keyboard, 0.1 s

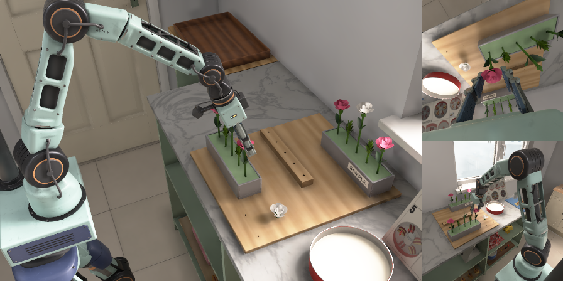R 51 840 994, 31 94 9, -29 0 96, 47. Base. Camera 1042, -4 64 77, 100 6 0

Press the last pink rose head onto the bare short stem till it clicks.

> f2 x10
